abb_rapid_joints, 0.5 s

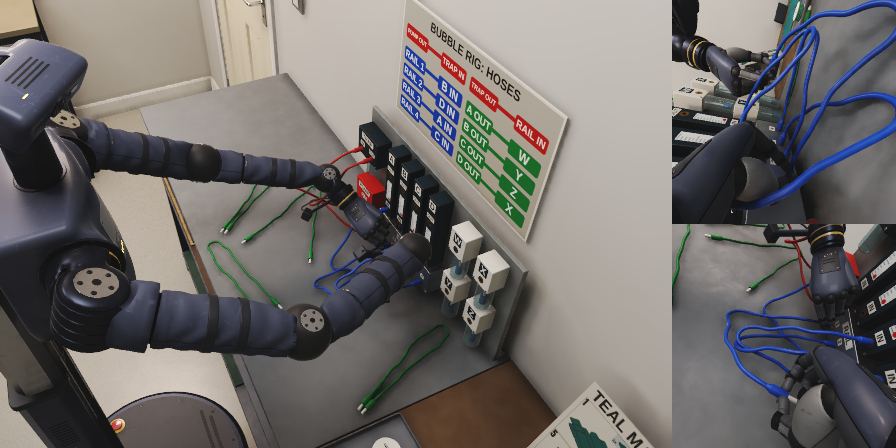R joints 68 21 -73 48 90 -72 -45, 624 -145 76, -23 -19 -96, 33 91 -26, 0, tips 18 36 106, 19 56 108, 6 45 62, -10 43 56, -22 41 51. L joints 55 9 -53 35 107 -44 -118, 718 24 48, 56 -24 -79, 9 97 -23, 0, tips 18 -38 124, 16 -58 126, 7 -45 63, -10 -43 56, -22 -41 51. Torso joints 790. Base. Camera 170 -858 1157, 30 64 -71, 90 -43 0
T_ROB_R: MoveAbsJ [67.6,20.7,-73.0,48.0,90.4,-72.2,-45.4], vmax, fine, tool0;
T_ROB_R: g_MoveTo 0.0;
T_ROB_R: Set_thumb [18.1,35.8,105.7];
T_ROB_R: Set_index [18.8,55.6,107.6];
T_ROB_R: Set_middle [6.5,44.7,62.5];
T_ROB_R: Set_ring [-10.1,43.1,56.2];
T_ROB_R: Set_little [-21.8,41.5,51.3];
T_ROB_L: MoveAbsJ [54.7,8.7,-52.8,34.9,106.5,-43.7,-117.8], vmax, fine, tool0;
T_ROB_L: g_MoveTo 0.0;
T_ROB_L: Set_thumb [18.4,-37.7,124.5];
T_ROB_L: Set_index [15.8,-57.5,125.9];
T_ROB_L: Set_middle [6.9,-44.9,63.1];
T_ROB_L: Set_ring [-10.1,-42.9,56.3];
T_ROB_L: Set_little [-21.8,-41.5,51.2];
Set_torso [790.3];
Set_base [0.0,0.0,0.0];

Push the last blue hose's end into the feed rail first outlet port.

T_ROB_R: MoveAbsJ [67.7,20.3,-73.0,47.2,90.4,-72.3,-45.9], vmax, fine, tool0;
T_ROB_R: g_MoveTo 0.5;
T_ROB_R: Set_thumb [19.8,50.2,97.9];
T_ROB_R: Set_index [21.8,42.3,99.3];
T_ROB_R: Set_middle [6.5,44.8,62.4];
T_ROB_R: Set_ring [-10.2,43.7,55.5];
T_ROB_R: Set_little [-21.2,40.7,51.6];
T_ROB_L: MoveAbsJ [56.1,6.5,-51.5,29.1,107.7,-45.4,-121.3], vmax, fine, tool0;
T_ROB_L: Set_thumb [19.4,-71.8,106.5];
T_ROB_L: Set_index [22.8,-22.5,106.9];
T_ROB_L: Set_middle [6.8,-44.9,63.0];
T_ROB_L: Set_ring [-10.6,-43.2,55.8];
T_ROB_L: Set_little [-21.4,-41.1,50.9];
Set_base [0.2,0.0,0.0];
